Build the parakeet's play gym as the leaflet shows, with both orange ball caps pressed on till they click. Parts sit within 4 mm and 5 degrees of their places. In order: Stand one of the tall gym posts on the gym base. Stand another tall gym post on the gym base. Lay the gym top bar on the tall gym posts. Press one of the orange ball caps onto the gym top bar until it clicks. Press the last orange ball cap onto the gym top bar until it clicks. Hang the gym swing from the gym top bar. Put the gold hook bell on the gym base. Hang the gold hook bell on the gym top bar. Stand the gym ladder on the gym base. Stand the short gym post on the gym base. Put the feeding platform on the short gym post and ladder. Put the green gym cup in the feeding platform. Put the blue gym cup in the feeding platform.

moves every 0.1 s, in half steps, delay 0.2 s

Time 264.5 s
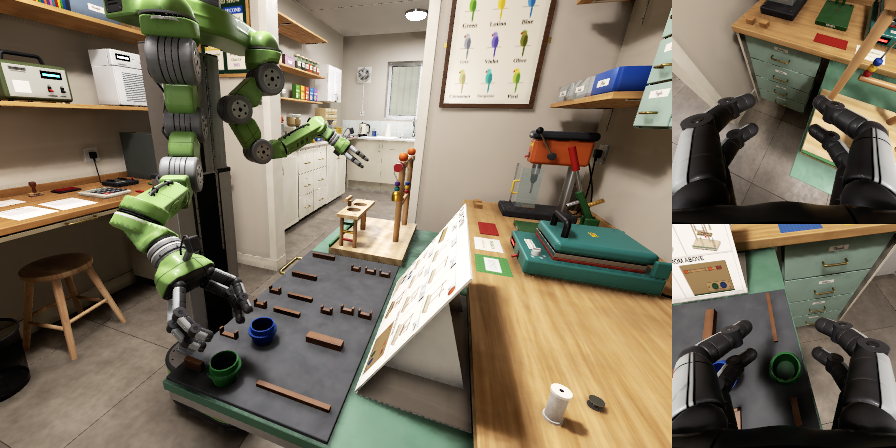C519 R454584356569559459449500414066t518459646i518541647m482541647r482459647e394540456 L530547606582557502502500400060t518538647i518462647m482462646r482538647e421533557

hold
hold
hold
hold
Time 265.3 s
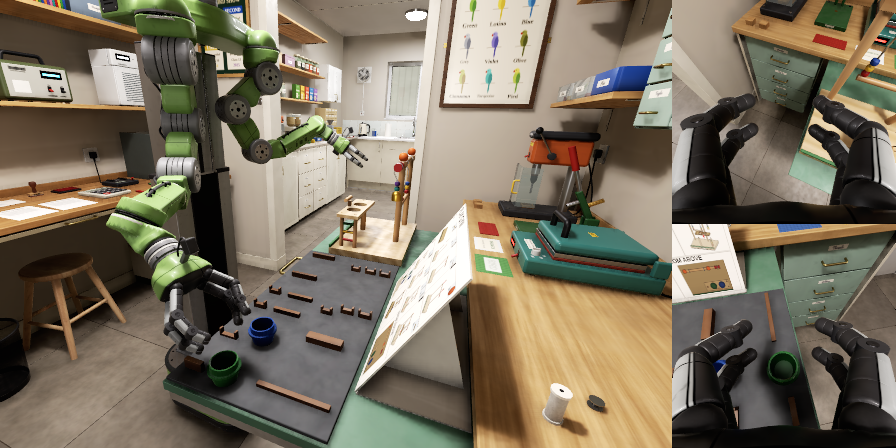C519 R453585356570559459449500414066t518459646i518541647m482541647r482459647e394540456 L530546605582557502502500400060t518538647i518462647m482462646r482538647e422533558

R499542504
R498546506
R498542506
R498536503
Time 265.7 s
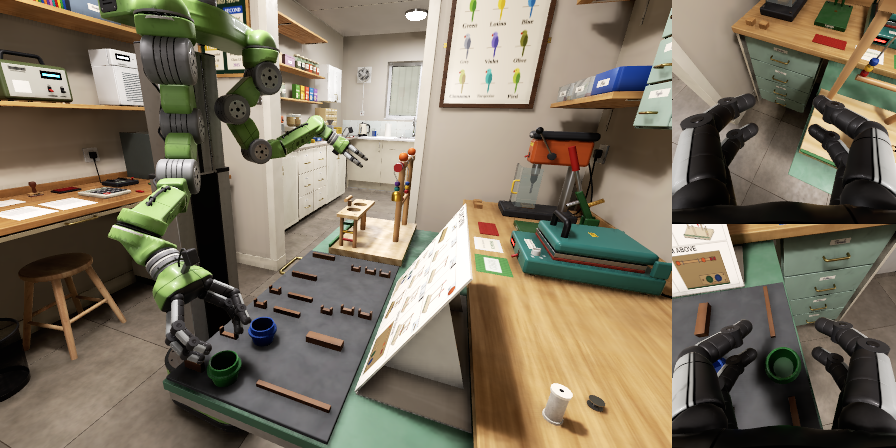C519 R453593356570559459449500414066t518459646i518541647m482541647r482459647e394542456 L530546605582557502502500400060t518538647i518462647m482462646r482538647e421533557

R499530502
R499522502
R499512502
R499508502
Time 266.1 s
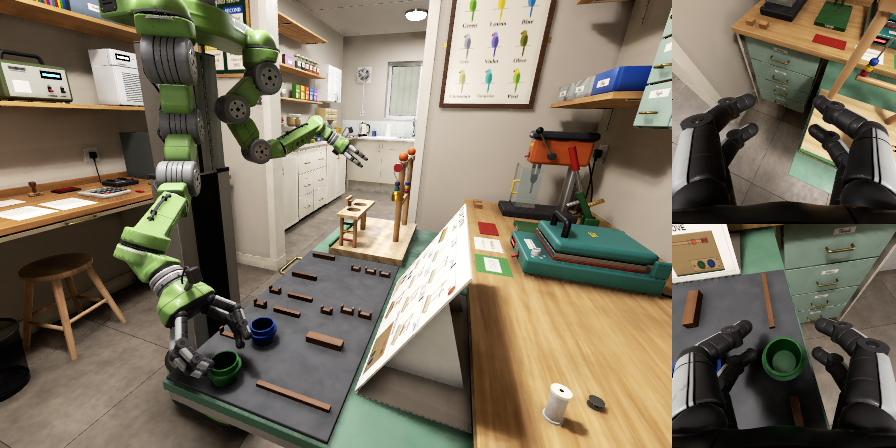C519 R453599357570559459449500414066t518459646i518541647m482541647r482459647e394543455 L530546605582557502502500400060t518538647i518462647m482462646r482538647e421533557

hold
R499498502
hold
Rt500503500i500497500m500497500r500503500
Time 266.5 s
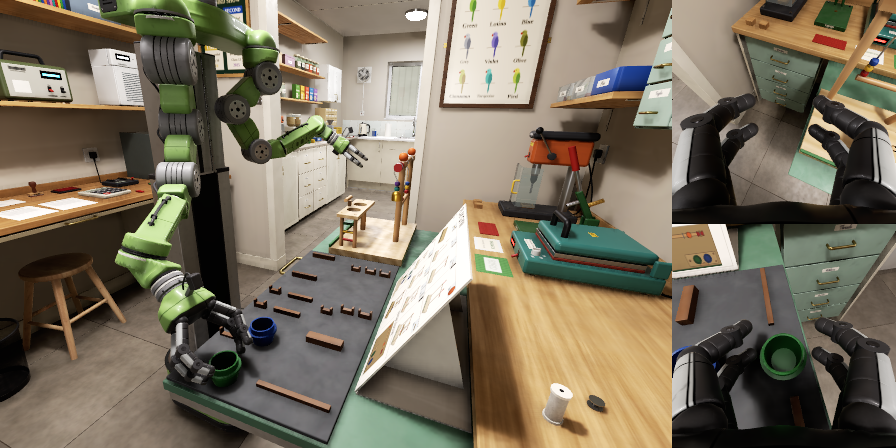C519 R453601357570559459449500414066t518459646i518541647m482541647r482459647e394543455 L530546605582557502502500400060t518538647i518462647m482462646r482538647e421533557

Rt500508500i500492500m500492500r500508500
Rt500502500i500498500m500498500r500502500
Rt500505499i500493499m500493499r500507499
Rt500502500i500498500m500498500r500502500
Rt500505500i500495500m500495500r500505500
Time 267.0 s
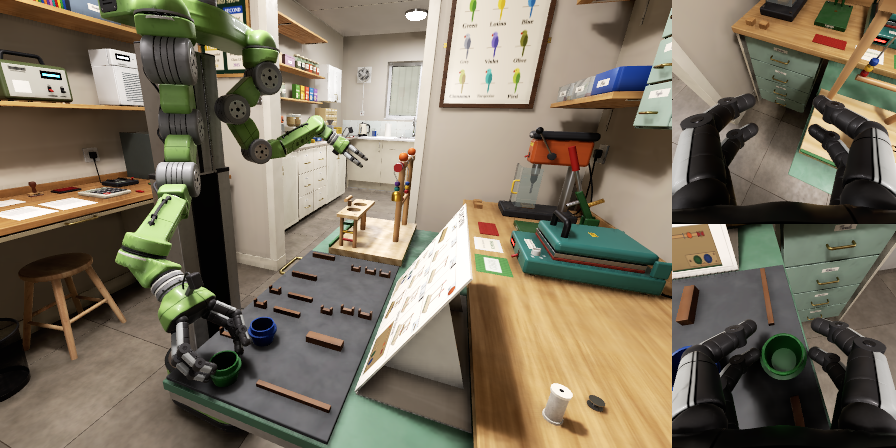C519 R453601357570559459449500414057t518464647i518536647m482536647r482464647e394543455 L530546605582557502502500400060t518538647i518462647m482462646r482538647e421533557

Rt500504500i500495500m500495500r500505500
Rt500501500i500499500m500499500r500501500
Rt500504500i500493499m500493499r500507499
Rt500509498i500487497m500487497r500513497
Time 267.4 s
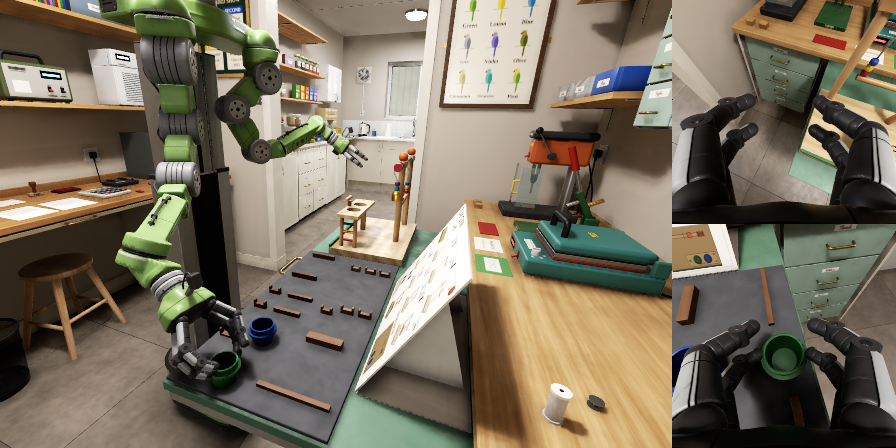C519 R453601357570559459449500414046t518469646i518531647m482531646r482469647e394543455 L530546605582557502502500400060t518538647i518462647m482462646r482538647e421533557

Rt500511498i500483496m500483496r500518496
Rt500508498i500488497r500516496
Rt500495502i500509503m500499501r500501501
Rt500492502
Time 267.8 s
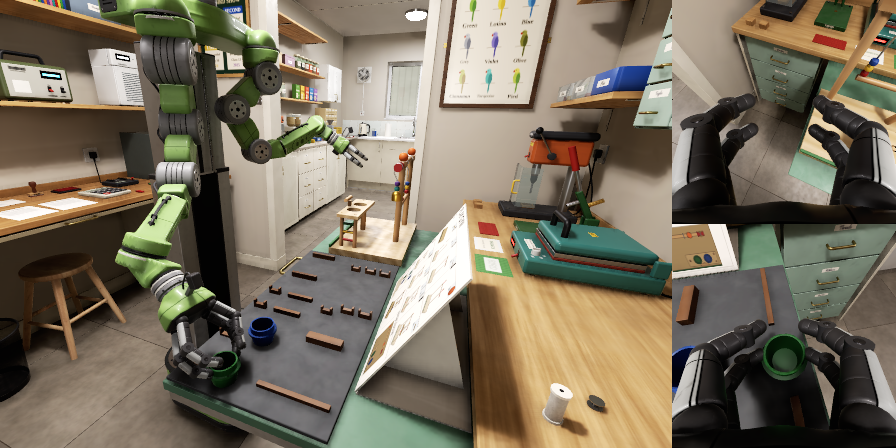C519 R453601357570559459449500414024t518478645i518518644m482530646r482471646e394543455 L530546605582557502502500400060t518538647i518462647m482462646r482538647e421533557

Ri500512503
hold
Rm500497499r500503499
hold
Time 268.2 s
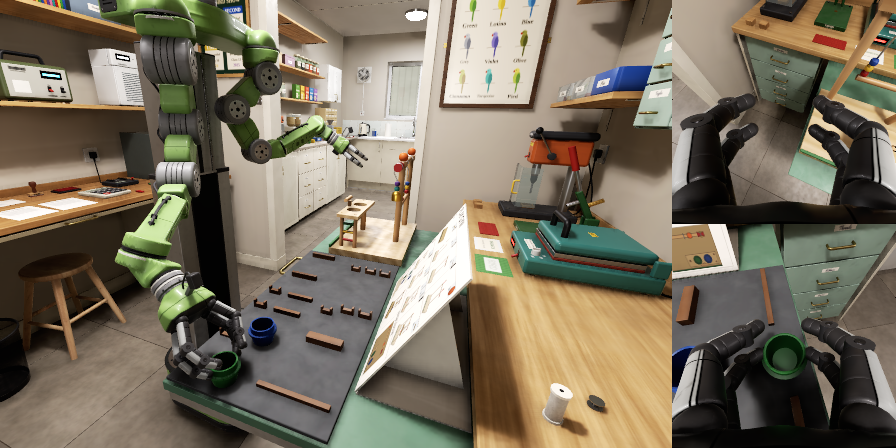C519 R453601357570559459449500414041t518471646i518528647m482531647r482469647e394543455 L530546605582557502502500400060t518538647i518462647m482462646r482538647e421533558

R499494502m500496499
R499484502r500504499
R502468504
R507454510502498501500m500495499
R522446524504494505500r500504499
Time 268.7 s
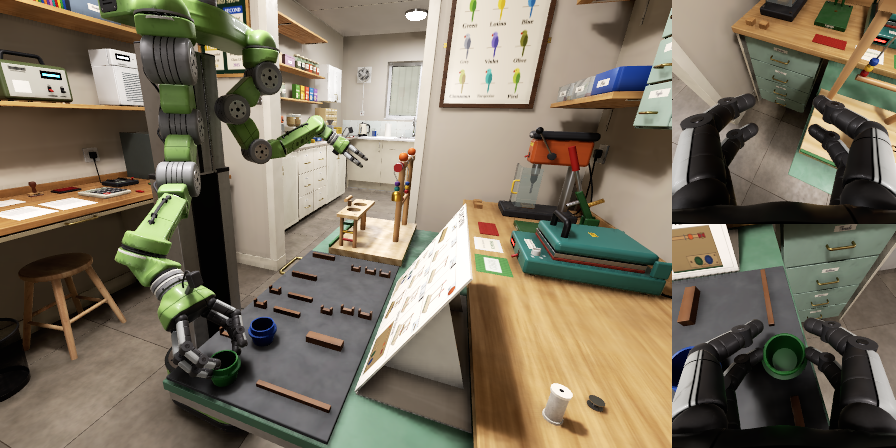C519 R453599357569559459449500414042t518471646i518529647m482531647r482469647e394543456 L530546605582557502502500400060t518538647i518462647m482462646r482538647e421533558

R537450544506490512500r500505499
R555458563511486516500m500495499
R566464576513484520500m500494499
R571468582513482520500
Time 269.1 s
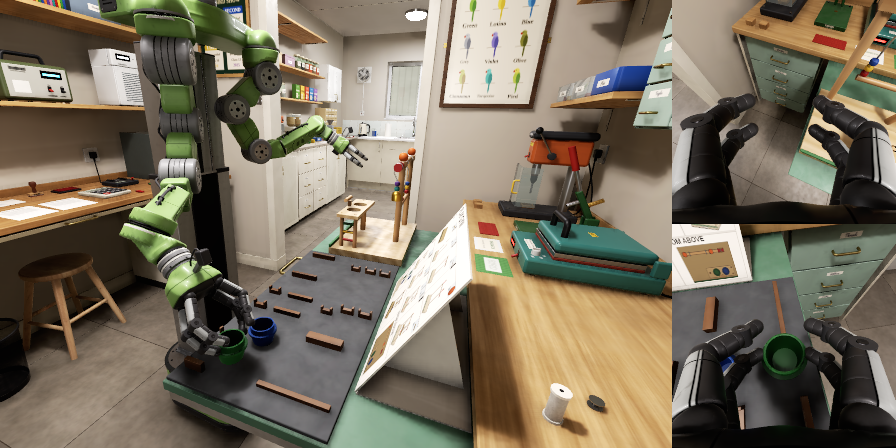C519 R459589363568564464453500412042t518471646i518529647m482530647r482470647e394540459 L530546605582557502502500400060t518538647i518462647m482462646r482538647e421533557

R570470586514482518500r500506499
R567470587513484515500m500494499
R566470588512484514500
R563470592509484512500m500493499
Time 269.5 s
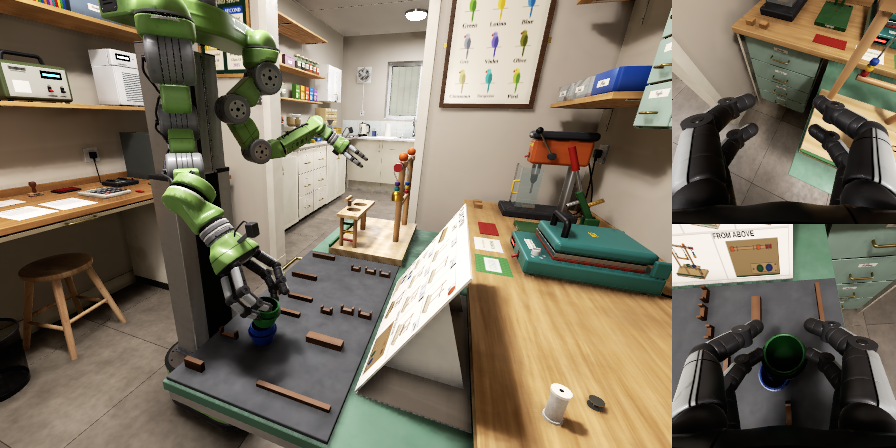C519 R473583380561576478463503407042t518471646i518529647m482530647r482470647e397536462 L530546605582557502502500400060t518538647i518462647m482462646r482538647e421533557

R562468590508484509500r500507499
R561470592510486507500
R559470593510486507500
R555470595506486505500
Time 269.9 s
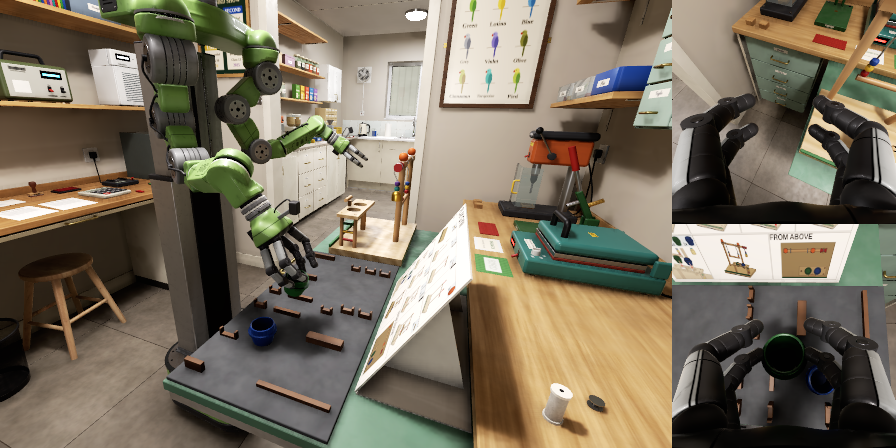C519 R486577399557582488473505404042t518471646i518529647m482530647r482470647e400533463 L530546605582557502502500400060t518538647i518462647m482462646r482538647e421533557

R554470597506488502500r500508498
R551472597506488502500m500492498
R550472599504488501500
R547474599504490498500r500508498
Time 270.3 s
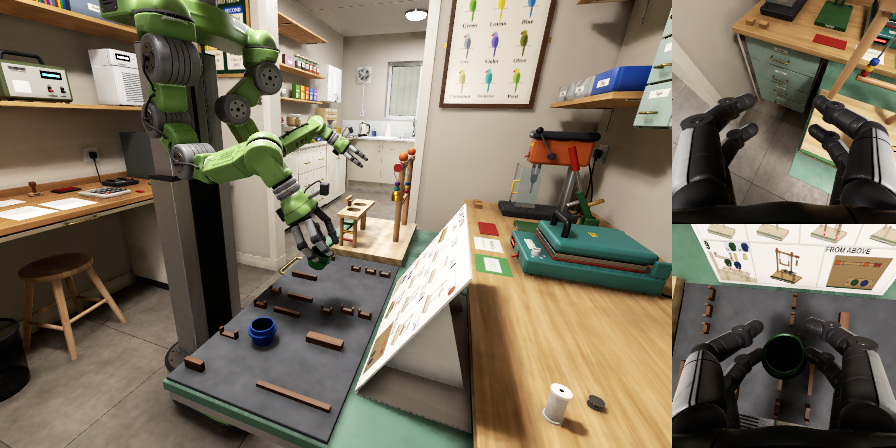C519 R498571419554584496480508402042t518471646i518529647m482530647r482470647e402531465 L530546605582557502502500400060t518538647i518462647m482462646r482538647e421533557

R545476603504490498500e510500513
R542476603504492495500r500509498
R539476603502492494500
R536478604500492493500m500491498
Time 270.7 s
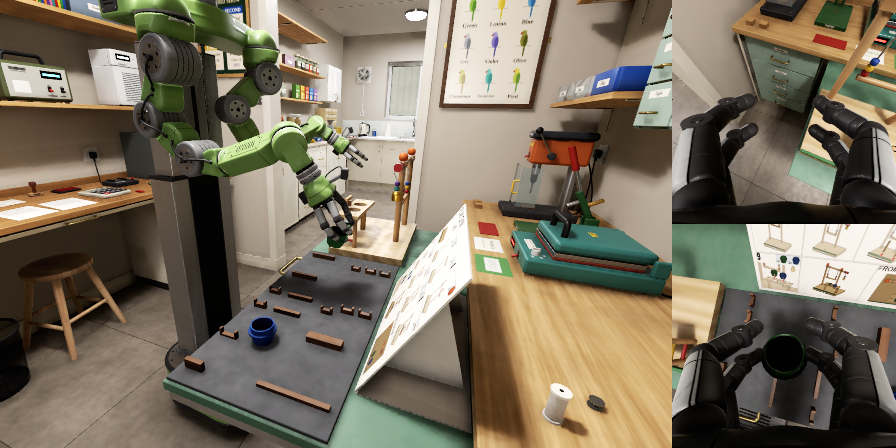C519 R508567440554584501487510401042t518471646i518529647m482530647r482470646e405530468 L530546605582557502502500400060t518538647i518462647m482462646r482538647e422534558

R535480605499492492500
R532482606500492490500
R528484608499492489500
R526486608499494489500r500510498
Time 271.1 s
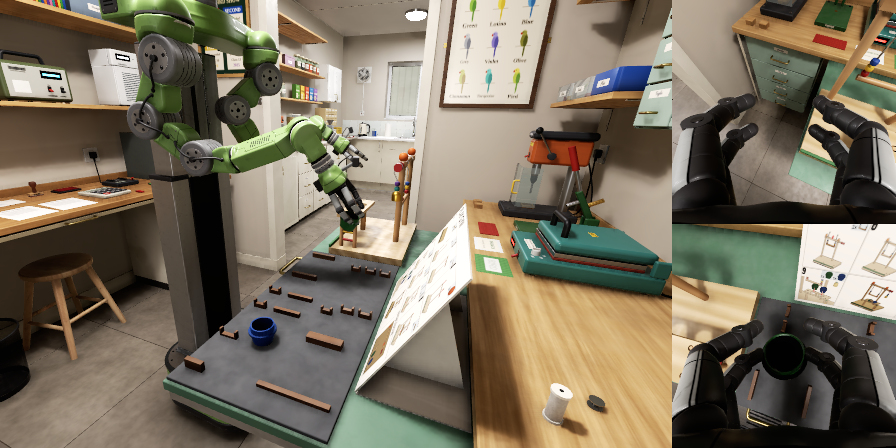C519 R518562464559581504493510401042t518471646i518529647m482530647r482470646e406529471 L530546605582557502502500400060t518538647i518462647m482462646r482538647e422534558

R524488609497494488500
R522492610497494488500m500490498
R519494610497494485500
R515498612497494485500
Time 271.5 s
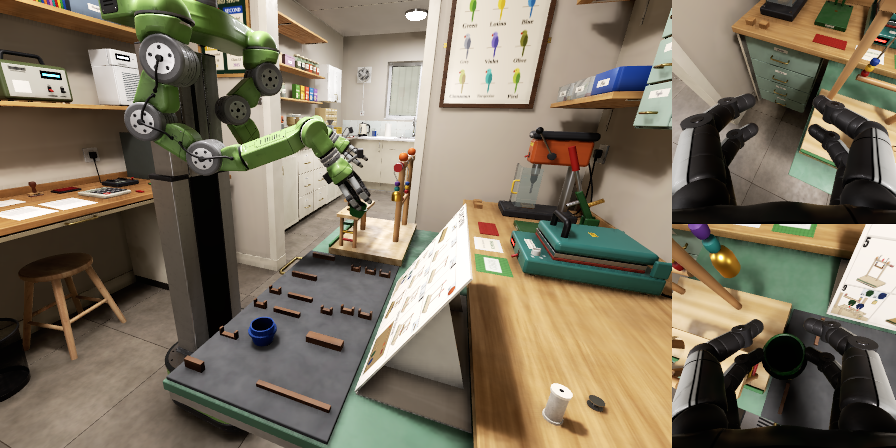C519 R524560487565576505498508400042t518471646i518529647m482530647r482470646e408530476 L530546605582557502502500400060t518538647i518462647m482462646r482538647e422534558

R510500611495494484500
R508504612495496484500
R506506610496496482500r500511498
R503510608496496482500m500489498
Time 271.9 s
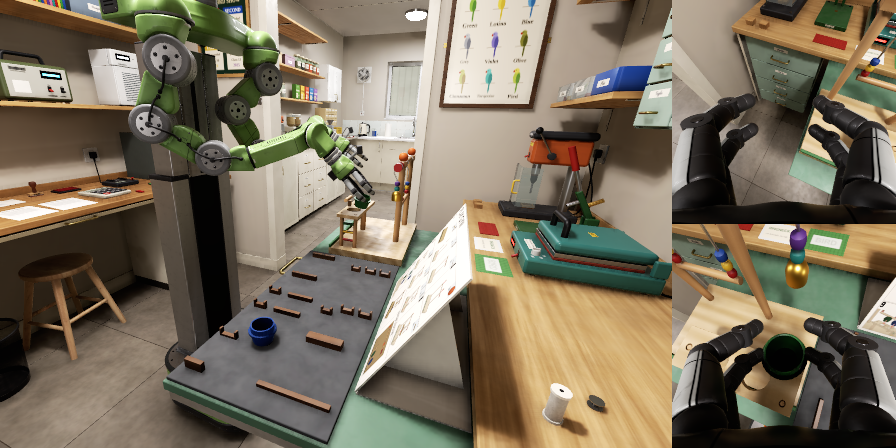C519 R527560507572569504502504400042t518471646i518529647m482530647r482470646e410531481 L530546605582557502502500400060t518538647i518462647m482462646r482538647e422534558

R500510598495496484500
R498510574497496488500
R496506548499496492500
R497502520
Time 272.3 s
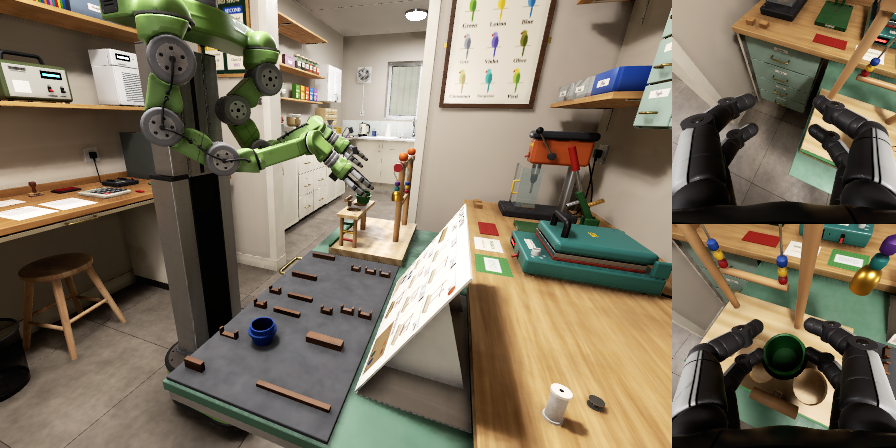C519 R528562530580560503504500400042t518471646i518529647m482530647r482470647e413532488 L530546605582557502502500400060t518538647i518462647m482462646r482538647e422534558

hold
Rm500488498r500512498
R497500498
hold
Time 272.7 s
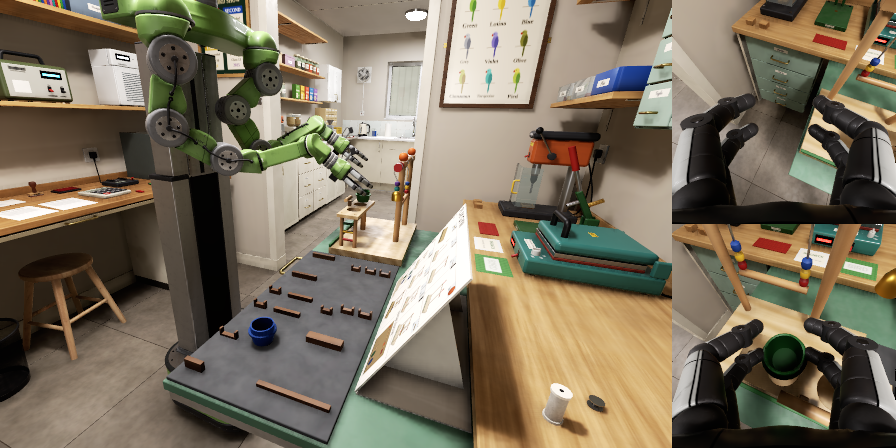C519 R528562533581559504505500400042t518471646i518529647m482530647r482470647e413533489 L530546605582557502502500400060t518538647i518462647m482462646r482538647e422534558

hold
hold
R497498498
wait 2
Rr500513497
Rm500487497
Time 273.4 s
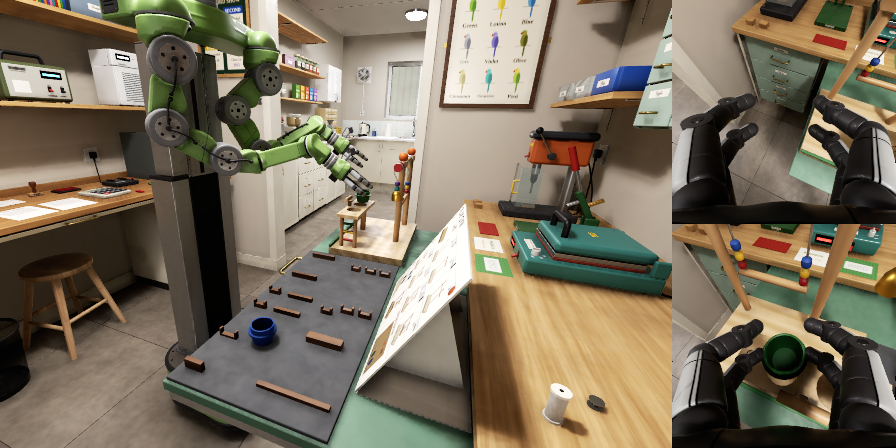C519 R528562533581559504505500400042t518471646i518529647m482530647r482470647e413533489 L530546605582557502502500400060t518538647i518462647m482462646r482538647e422534558

R496500499
R493504500
R492508501
R492508501
R494510501
R494510501
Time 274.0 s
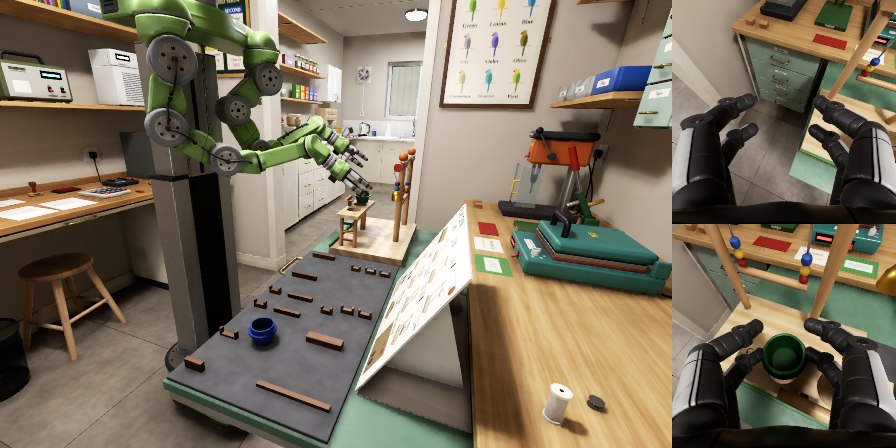C519 R527564533581559504505500400042t518471646i518529647m482530647r482470647e412533488 L530546605582557502502500400060t518538647i518462647m482462646r482538647e422534558

R497510500m500487496
R497510500r500514496
R496510499m500487496
R496510499
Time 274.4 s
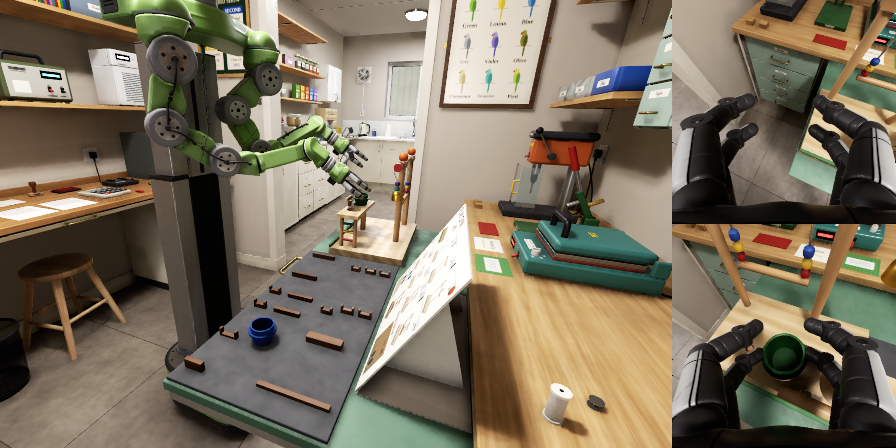C519 R527566534581559504505500400042t518471646i518529647m482529646r482470647e412534488 L530546605582557502502500400060t518538647i518462647m482462646r482538647e422534558

R496510499m500486497
R496510499
R496510499
R497510500
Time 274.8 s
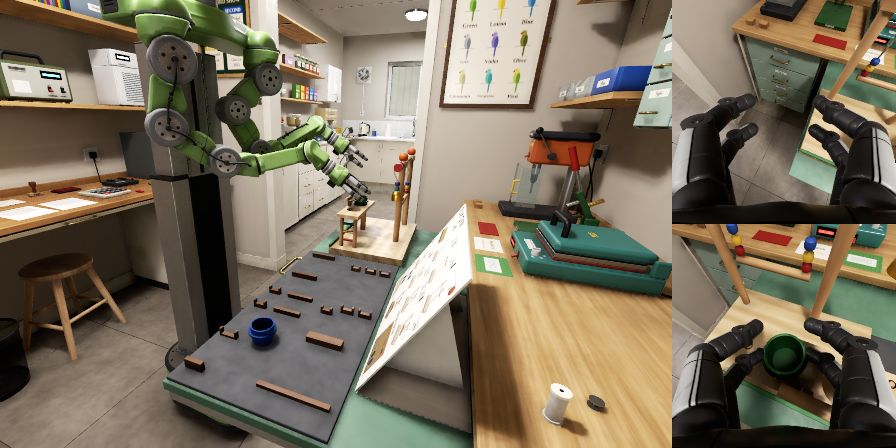C519 R527569534580559504505500400042t518471646i518529647m482530646r482471647e412535488 L530546605582557502502500400060t518538647i518462647m482462646r482538647e422534558

R497508500
R496506499m500485497
R497504498
R498502499
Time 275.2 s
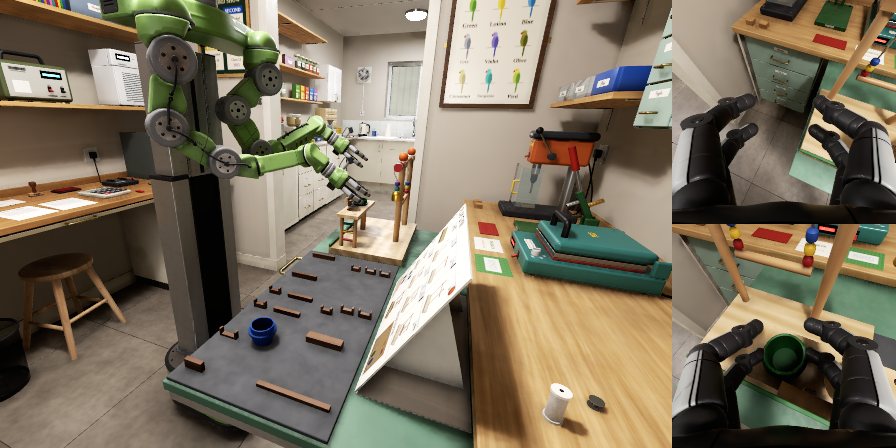C519 R526571534581559504505500400042t518471646i518529647m482530646r482471646e412535488 L530546605582557502502500400060t518538647i518462647m482462646r482538647e422534558

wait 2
Rt500499501i500501500r500513497
Rt500493501i500506500m500491498r500507498
Rt500490500i500510500m500497498r500502498
Rm500498498r500500498
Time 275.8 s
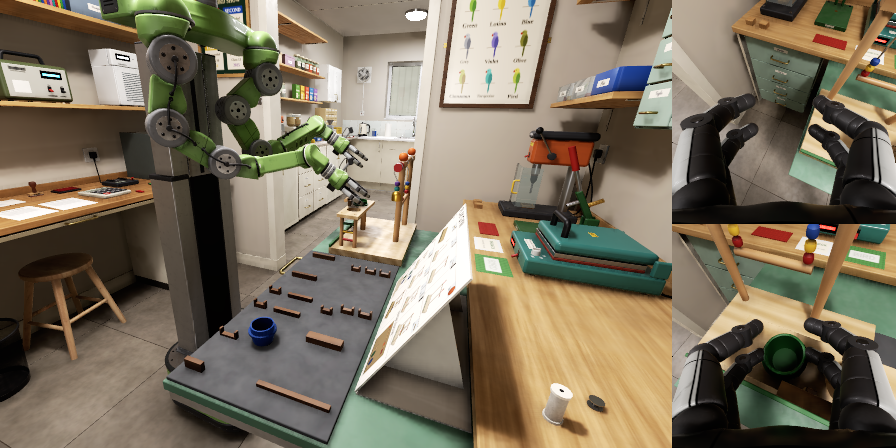C519 R526571534581559504505500400045t518469647i518530647m482530647r482470647e412535488 L530546605582557502502500400060t518538647i518462647m482462646r482538647e422534558

Rm500500499r500499499
Rm500502500r500498500
Rm500503500r500497500
Rm500504500r500496500
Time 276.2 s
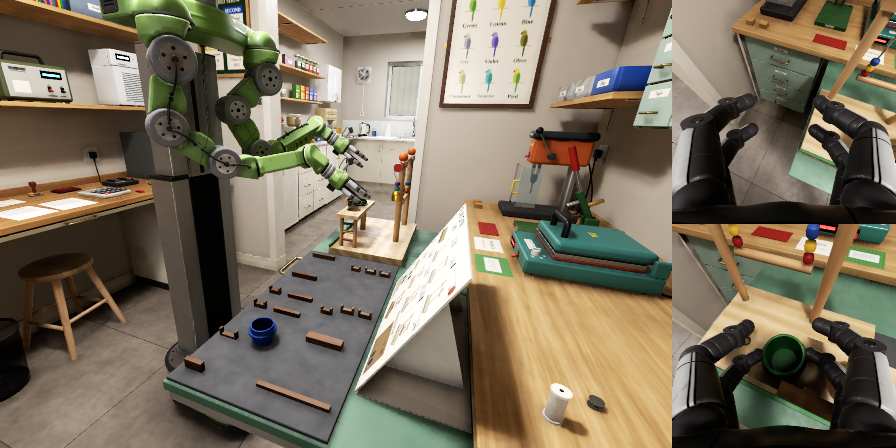C519 R526571534581559504505500400062t518461647i518539647m482531645r482468645e412535488 L530546605582557502502500400060t518538647i518462647m482462646r482538647e422534558

Rm500506501r500495501
Rm500506501r500495501
hold
hold
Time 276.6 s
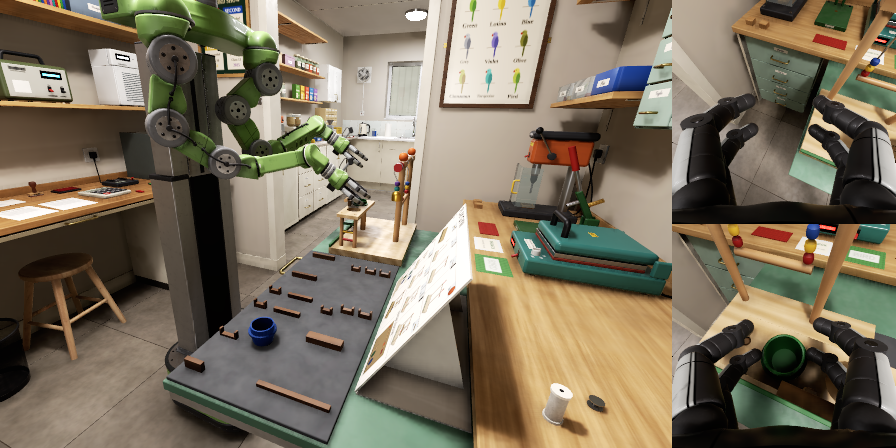C519 R526571534581559504505500400062t518461647i518539647m482535646r482464646e412535488 L530546605582557502502500400060t518538647i518462647m482462646r482538647e422534558

hold
R497490498t500498500i500502500m500503500r500498500
R497480498
R496464495r500498500
R497454488500500503500
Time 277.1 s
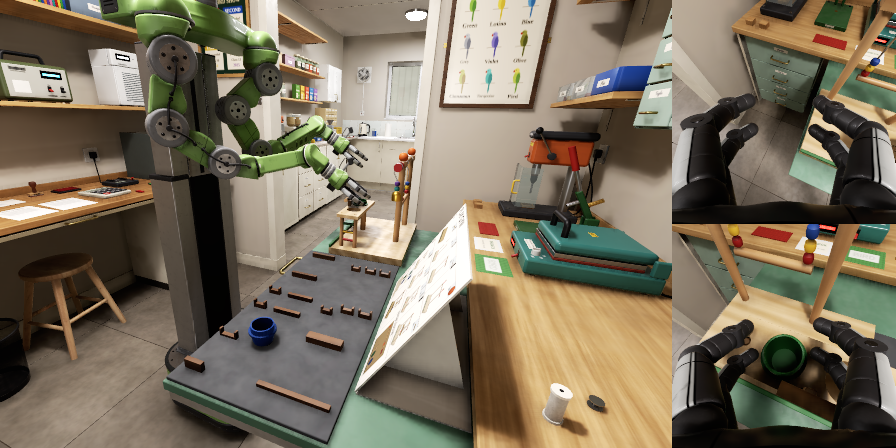C519 R526570534581559504506500400064t518460647i518540647m482539647r482461646e412535488 L530546605582557502502500400060t518538647i518462647m482462646r482538647e422534558

R495454464505500506500
R496464436507498510500
R492484408510496513500
R489500393513494515500
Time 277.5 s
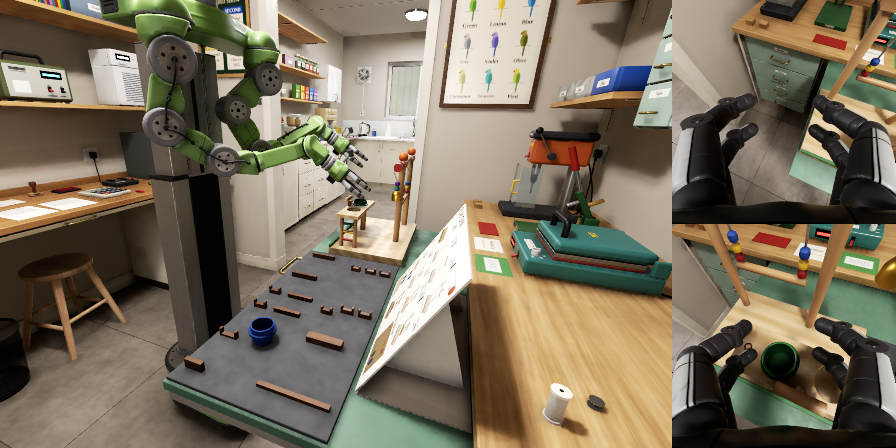C519 R526561527578562507506503400066t518459647i518540647m482541646r482459646e410533485 L530546606582557502502500400060t518538647i518462647m482462646r482538647e422534558

R483510384513494515500
R482512385511492511500
R476518386510492510500
R474522389511492509500
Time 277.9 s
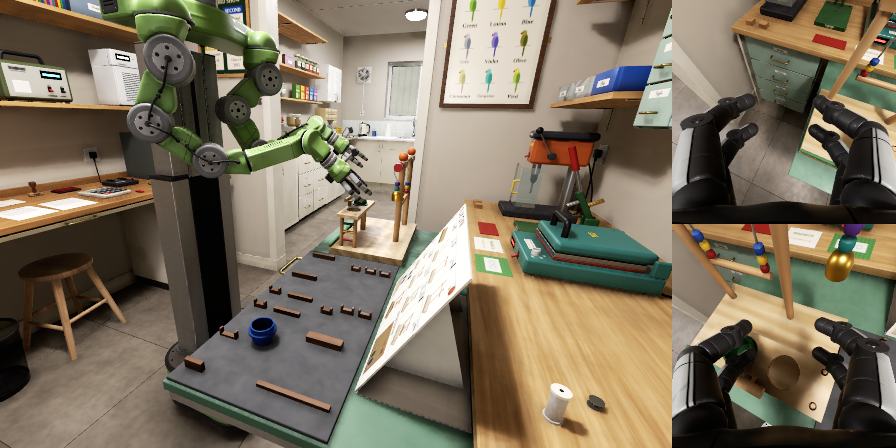C519 R523562507572568515510512401066t518459647i518541647m482541646r482459646e404533477 L530546605582557502502500400060t518538647i518462647m482462646r482538647e422534558

R471522390511490506500
R468522390510490503500
R464524392509490502500
R462526392507492500500
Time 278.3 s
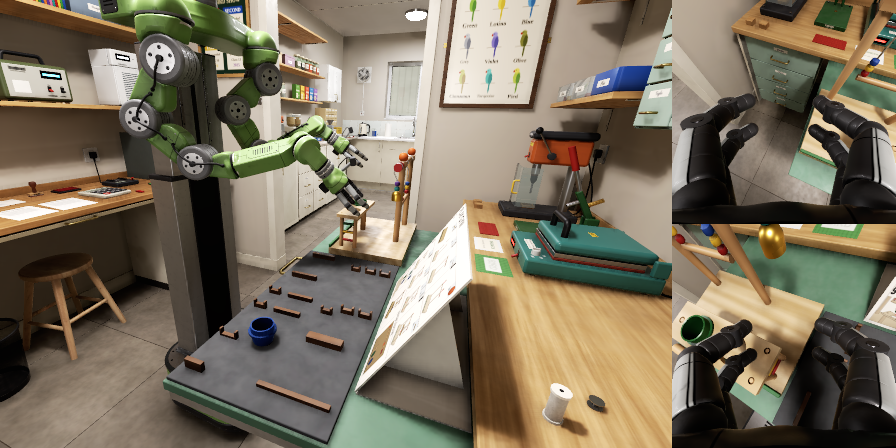C519 R518567484567570526516520403066t518459647i518541647m482541646r482459646e399534473 L530546605582557502502500400060t518538647i518462647m482462646r482538647e422534558

R458528394507492498500
R456528396505492496500
R455528397504494495500
R452526398502494494500
